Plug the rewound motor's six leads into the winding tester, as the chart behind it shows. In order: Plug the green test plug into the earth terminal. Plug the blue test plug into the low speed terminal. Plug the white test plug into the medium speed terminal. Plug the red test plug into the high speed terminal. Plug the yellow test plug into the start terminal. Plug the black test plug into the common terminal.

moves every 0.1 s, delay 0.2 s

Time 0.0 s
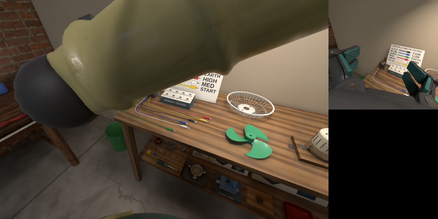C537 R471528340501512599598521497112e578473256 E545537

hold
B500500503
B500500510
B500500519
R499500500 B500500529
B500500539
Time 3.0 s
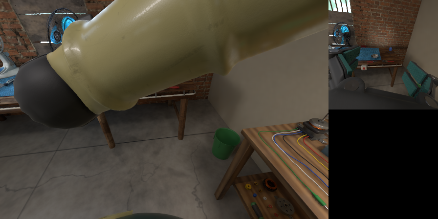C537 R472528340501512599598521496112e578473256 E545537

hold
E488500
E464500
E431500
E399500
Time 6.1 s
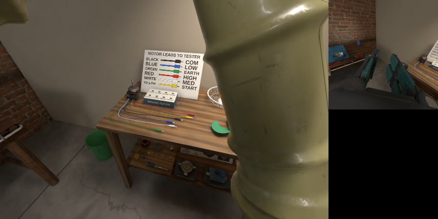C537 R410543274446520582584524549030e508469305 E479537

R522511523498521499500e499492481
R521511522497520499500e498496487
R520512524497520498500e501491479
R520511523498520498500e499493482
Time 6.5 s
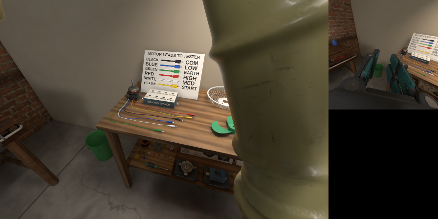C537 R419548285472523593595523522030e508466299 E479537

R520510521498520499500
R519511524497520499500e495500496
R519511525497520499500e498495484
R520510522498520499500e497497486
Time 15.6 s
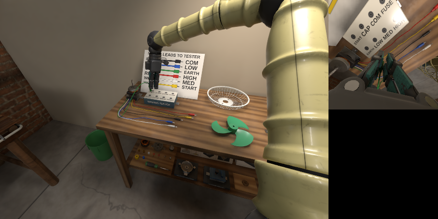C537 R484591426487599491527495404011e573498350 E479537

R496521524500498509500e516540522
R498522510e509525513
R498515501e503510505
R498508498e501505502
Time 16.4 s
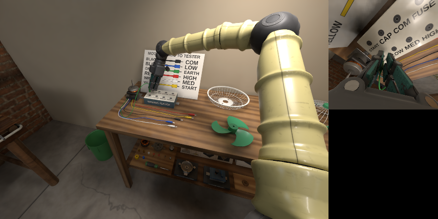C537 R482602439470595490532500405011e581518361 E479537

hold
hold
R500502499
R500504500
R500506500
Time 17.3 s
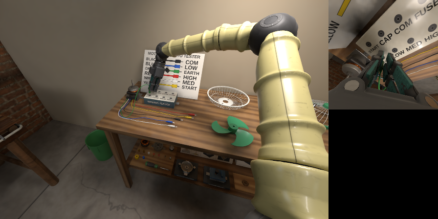C537 R482604439470595490532500405011e581519362 E479537

R500505499
R500506499
R500508499
R500509499
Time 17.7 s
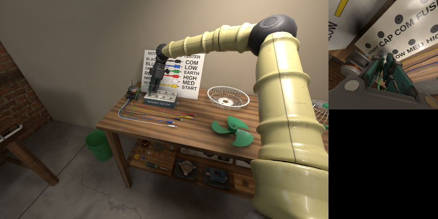C537 R482606439470595490532500405011e581520362 E479537

R500509499
R500510499
R500511499
hold
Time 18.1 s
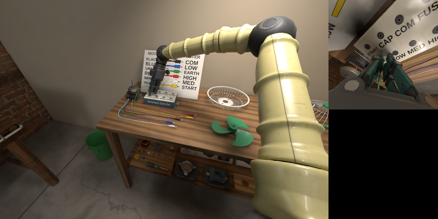C537 R482607440469595490532501405011e581521363 E479537

hold
R500507499
hold
R500506499
R500503499
R500499499
R500498499
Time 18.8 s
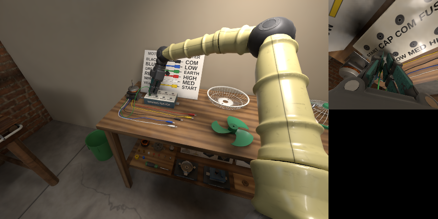C537 R482608440469595490532501405011e581521363 E479537

hold
hold
R500499499500500500514
hold
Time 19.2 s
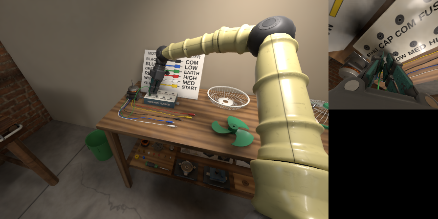C537 R482608439470595490532500405011e581520363 E479537

hold
hold
hold
R498500500
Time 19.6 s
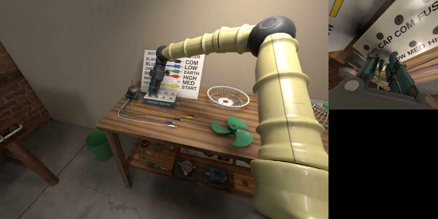C537 R482608439470595490532500405025e581520363 E479537

hold
hold
hold
R504493501500500500505
R508485502
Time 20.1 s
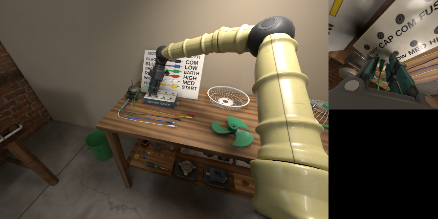C537 R482608439470595490532500405025e581520363 E479537

R512473501500501496500
R516465499500503491500
R517467490500504486500
R517476479500505483500
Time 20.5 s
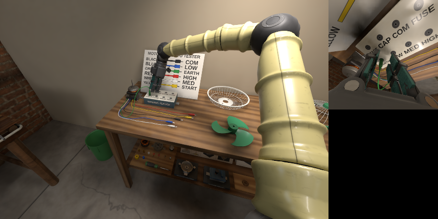C537 R485602440472595490532499405030e581518361 E479537

R514487473500505481500
R511494470500505480500
R509497470500505480500
R508497471500505481500
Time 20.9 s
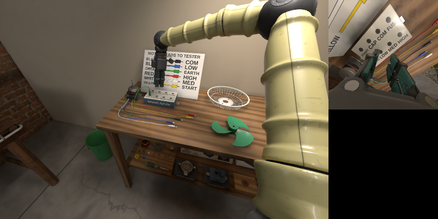C537 R492592433493599492524494403030e577504354 E479537

R508497473500506481500
R508498474500506480500
R507498474500505480500
R506498474500505480500
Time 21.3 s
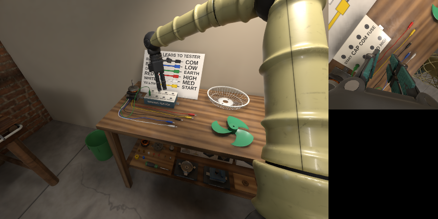C537 R496591421520598492513489401030e566493347 E479537

R507499474500506481500
R506499474500506481500
R506499475500505481500
R505500475500505480500
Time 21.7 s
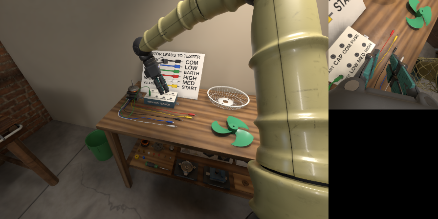C537 R499590410546588490502488401030e552486342 E479537

R505502474500506480500
R505505474500506481500
R506510475500505481500
R505515477500505481500
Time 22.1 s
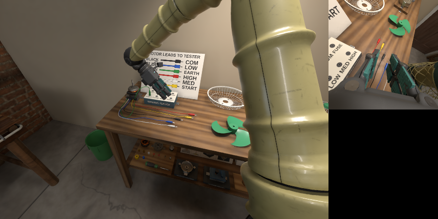C537 R502590399567572485490489401030e536483337 E479537

R503522480500506481500e444513496
R502528484500506481500e437521498
R499535489500506481500
R498539495500505483500
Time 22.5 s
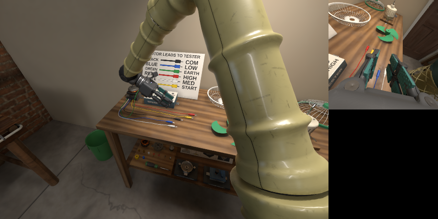C537 R504597389583552479480494402030e517486335 E479537

R499535499500503490500
R499526498500501496500
R499515498
R499509500
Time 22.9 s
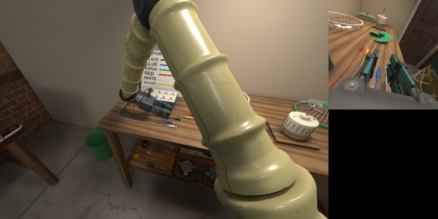C537 R504612386591531473472499404030e498501340 E479537

R499504501
hold
R501500499
hold
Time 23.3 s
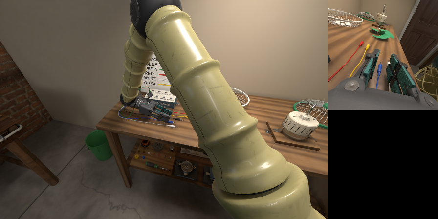C537 R504617386591531473472500404030e496504342 E479537

hold
hold
R500502500500500500489
R501504500
R501507500500499500500
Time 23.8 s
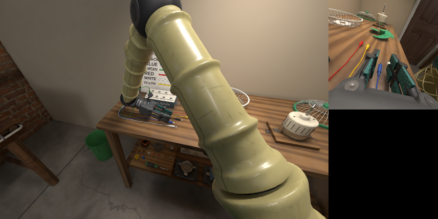C537 R504617386591531473472500404030e496504342 E479537

R501508500
R501507499
R500505500
R500503500
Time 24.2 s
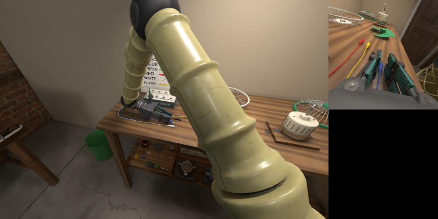C537 R504620386591531474473500404019e495506343 E479537

R500502500
hold
hold
R500501500500500500481
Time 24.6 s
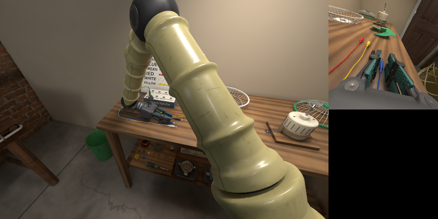C537 R504622386592531474473500404019e495507344 E479537

R500500500
R500500499
hold
hold
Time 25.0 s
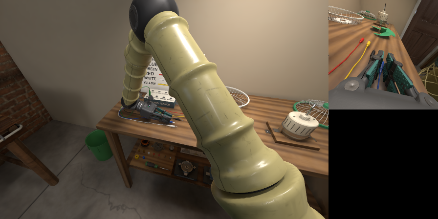C537 R504622386592530474473500404011e494507344 E479537

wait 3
R499493500500500501500
R499485500500499503500e510487496
R499476500500498508500e521475491
R500471501500497513500e531466487
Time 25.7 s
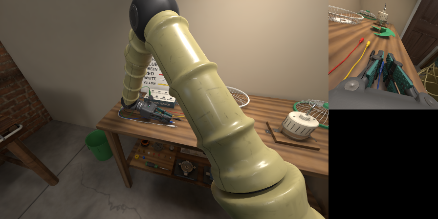C537 R504621386591531474473500404010e495506343 E479537

R500468502500496516500e538463485
R500469504499495517500e543465485
R500473506499495518500e545470487
R499476509500495518500e545476490
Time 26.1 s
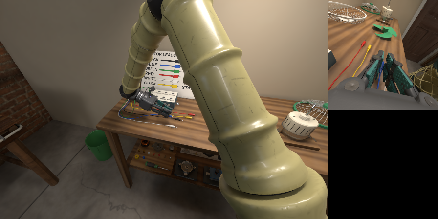C537 R504609386586546478478496403010e507493338 E479537

R498478512500495518500
R498481514499495517500
R497485517499495517500
R497489519500495518500
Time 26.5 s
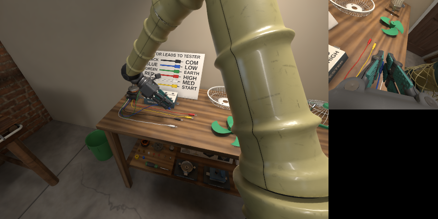C537 R503598390572567484488490401010e527482333 E479537

R496492520500495518500
R496493521500495518500
R496496522500495518500
R497498522500495518500
